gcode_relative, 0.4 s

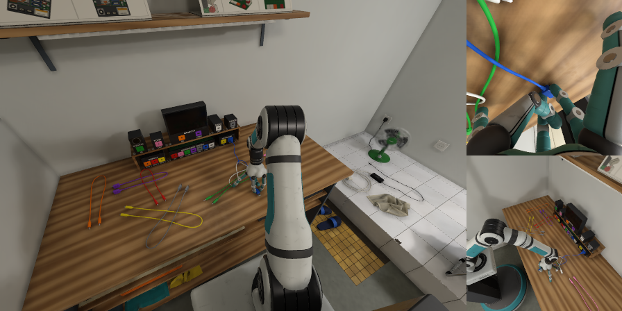R 497 -193 16, -30 6 -95, -93 18 31, 26, tips 0 28 100, 112 -36 130, 13 10 150, -13 12 151, -112 -36 129. Base. Camera 18 152 783, 67 -30 -68, -41 -91 0

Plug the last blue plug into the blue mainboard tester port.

G91 G1 X-0.6 Y-0.8 Z20.3 A0.0 B0.0 C0.0 S10.4
